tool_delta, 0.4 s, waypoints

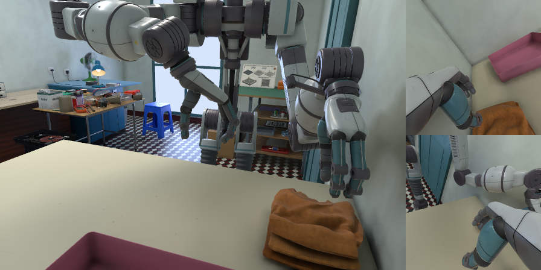R 12 216 678, -7 100 -2, 98 7 16, 82, tips 21 7 153, 30 109 155, 6 109 154. L 261 237 470, -1 99 -11, 12 11 99, 55, tips 22 -20 153, 30 -96 154, 6 -97 154. Base. Camera 1245, 1 31 95, 100 -3 0

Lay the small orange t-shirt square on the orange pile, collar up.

R565475491498501519508t500497500i500503500m500503500 L534504514492501509497t500499500i500501500m500502500 B500500500
